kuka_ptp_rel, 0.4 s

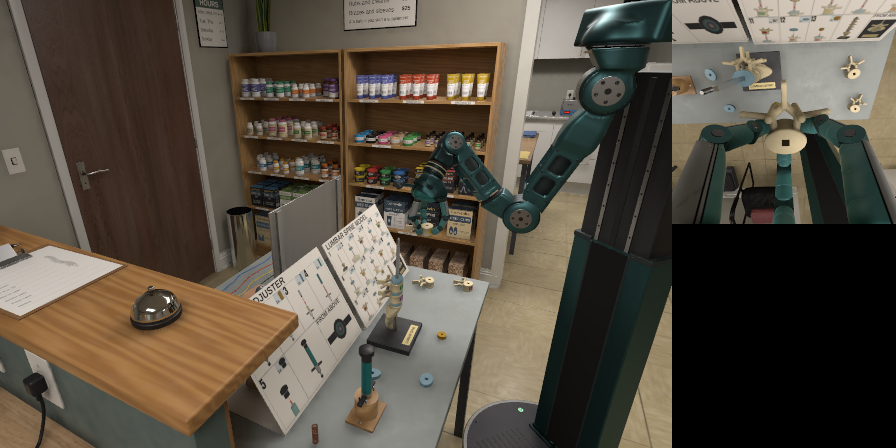R joints 43 16 123 34 -110 145, 389 -212 334, 0 0 -100, -98 -21 0, 35, tips 0 -26 152, 25 14 152, -20 12 152. Torso joints 833. Base. Camera 966 709 780, -29 -88 -37, -95 32 -3

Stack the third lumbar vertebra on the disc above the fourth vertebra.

PTP_REL {A1 -8.42, A2 9.76, A3 -9.53, A4 -4.08, A5 2.10, A6 4.13}
GRIP(19.4)
SET_index({index_x -0.8, index_y 0.1, index_z -1.1})
SET_middle({middle_x 0.9, middle_y 0.1, middle_z -0.9})
